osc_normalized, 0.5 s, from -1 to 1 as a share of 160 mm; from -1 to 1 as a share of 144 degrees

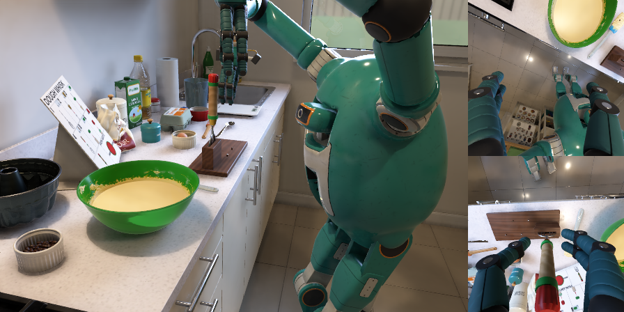R 363 -127 238, 4 0 -100, 37 93 1, 49, tips 0 -33 145, 12 32 147, -12 33 146. L 424 279 400, 0 1 -100, 0 -100 -1, 126, tips 0 75 145, 12 -74 147, -12 -74 147. Base. Camera 522 978 497, -15 -92 -37, -99 15 2

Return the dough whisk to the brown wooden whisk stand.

[-0.416, -0.341, 0.125, 0.000, 0.000, 0.000, 0.21, 0.000, 0.000, 0.000, 0.000, 0.000, 0.000, 0.000, 0.000, 0.000, 0.000, 0.000, 0.000, 0.000, 0.000, 0.000, -1.00, 0.000, 0.000, 0.000, 0.000, 0.000, 0.000, 0.000, 0.000, 0.000, 0.000, 0.000, 0.000]
